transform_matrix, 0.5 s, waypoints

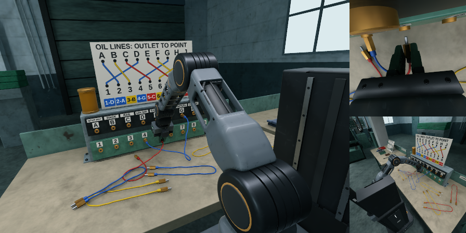R 32 -611 76, 0 -43 -90, -100 1 0, 14. Base. Camera 294 177 452, -38 -87 -30, -91 42 -5
matrix: -0.014 -1.000 -0.003 0.032 -0.903 0.014 -0.429 -0.611 0.429 -0.003 -0.903 0.076; gripper: 0.014
base: 0.000 0.000 0.000

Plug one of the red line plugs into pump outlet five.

matrix: -0.004 -1.000 0.002 0.031 -0.902 0.003 -0.431 -0.621 0.431 -0.004 -0.902 0.076; gripper: 0.000
